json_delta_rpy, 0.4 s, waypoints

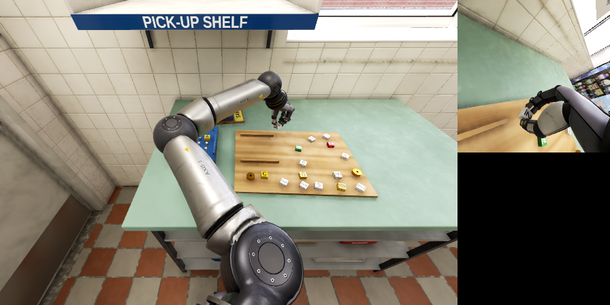R 126 -654 73, 0 0 -100, -56 -83 0, 16, tips 13 24 104, 20 53 105, 6 53 105, -8 34 49. Base. Head -67 45. Camera 82 -78 464, 28 -65 -70, -92 -39 0

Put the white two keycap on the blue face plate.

{"arm": {"position": {"x": 75.4, "y": 42.4, "z": 11.3}, "rotation": {"roll": 0.1, "pitch": -0.2, "yaw": 40.5}, "grip": 0.01, "thumb": {"thumb_x": 0.9, "thumb_y": 9.5, "thumb_z": -2.9}, "index": {"index_x": -1.4, "index_y": -4.4, "index_z": -1.7}, "middle": {"middle_x": -0.3, "middle_y": -4.5, "middle_z": -1.6}, "ring": {"ring_x": 0.0, "ring_y": 1.0, "ring_z": -2.0}}}
